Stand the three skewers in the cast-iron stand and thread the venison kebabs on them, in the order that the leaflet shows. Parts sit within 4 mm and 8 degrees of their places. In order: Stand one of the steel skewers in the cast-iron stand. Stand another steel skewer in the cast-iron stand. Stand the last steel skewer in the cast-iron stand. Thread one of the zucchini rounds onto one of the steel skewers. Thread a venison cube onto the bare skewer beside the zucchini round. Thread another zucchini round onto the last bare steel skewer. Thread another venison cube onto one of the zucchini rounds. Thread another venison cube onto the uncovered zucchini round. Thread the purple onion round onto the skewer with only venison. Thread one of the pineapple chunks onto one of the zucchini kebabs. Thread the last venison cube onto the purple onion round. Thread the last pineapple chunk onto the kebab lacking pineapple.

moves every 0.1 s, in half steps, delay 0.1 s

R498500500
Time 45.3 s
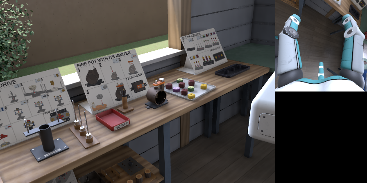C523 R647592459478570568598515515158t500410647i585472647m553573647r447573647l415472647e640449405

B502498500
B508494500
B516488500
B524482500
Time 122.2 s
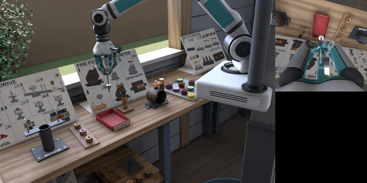C523 R460594540499600500401499511002t500491645i508497646m505507645r494507646l491497646e554498529

R605486580500520498500
R603490580500522500500
R603492580502522500500
R605496580502524498500
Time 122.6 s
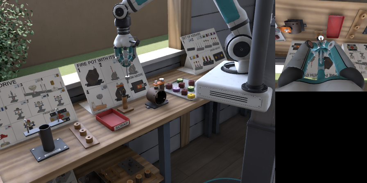C523 R482591558499600500404499527002t500491646i508497646m505507646r494507646l491497646e572489533

R604498578500526498500
R602500578500528498500
R603502580502530498500
R603506580502530498500
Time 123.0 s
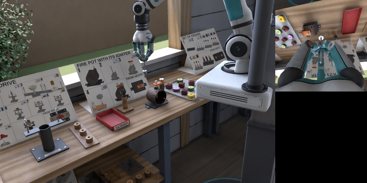C523 R505591575499600500411500546002t500491646i508497646m505507646r494507646l491497646e586484534

R603506580500532498500
R603506580500534500500
R603508580502534500500
R603510580502534498500
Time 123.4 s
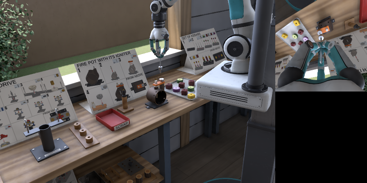C523 R527593592499600499425500566002t500491646i508497646m505507646r494507646l491497646e595483534

R603512580502536498500
R603514582502536498500
R603514580502536498500
R603516580502534498500
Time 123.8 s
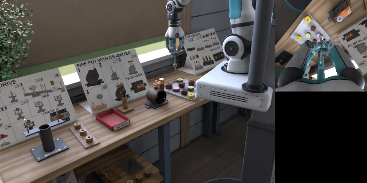C523 R550596609499600500445500584002t500491646i508497646m505507646r494507646l491497646e598482536

R603516580500534498500
R601518580500534498500
R601518580502532498500
R603520580502530498500
